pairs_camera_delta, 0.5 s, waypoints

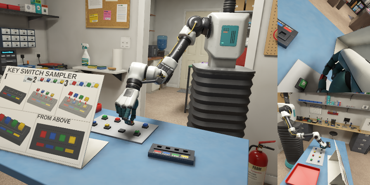R -36 123 863, -4 97 23, -38 20 -91, 4, tips 18 33 107, 18 58 108, 6 45 63, -10 41 57, -22 41 51. Base. Camera 1234, 4 -97 -23

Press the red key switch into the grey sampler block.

position x=+78 y=+12 z=-81 rotation rx=+0.3 ry=-3.3 rz=-0.5 grip=-4 thumb thumb_x=+0 thumb_y=+4 thumb_z=-3 index index_x=+1 index_y=-6 index_z=-4 middle middle_x=+0 middle_y=+0 middle_z=+1 ring ring_x=+0 ring_y=+2 ring_z=-1 little little_x=+0 little_y=+1 little_z=+0 | base forward=+0 left=+0 turn_left=+0.0
